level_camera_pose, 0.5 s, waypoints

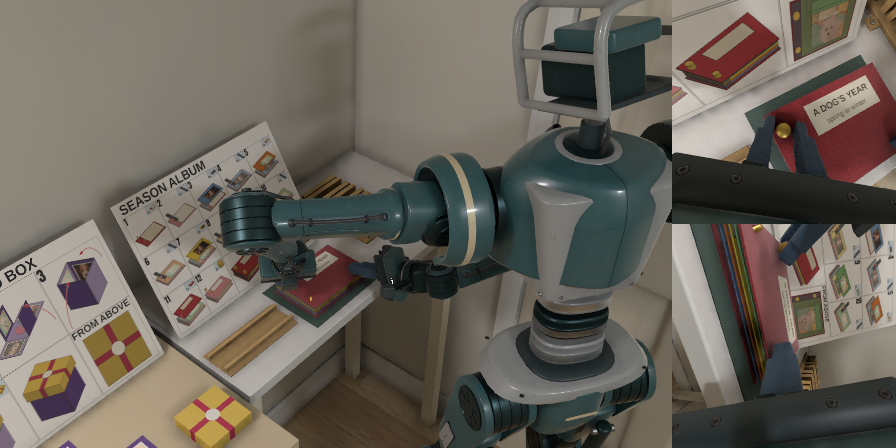R 39 1112 1263, -81 29 51, -25 -96 15, 0. L -108 1107 1223, -8 84 53, 99 -1 16, 23. Base. Camera 1155, 0 62 79, 100 0 0
R510778566419529551475404515000 L473777556492584553599499516023 B500500500

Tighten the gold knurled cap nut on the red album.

L473777556493594533596497527023
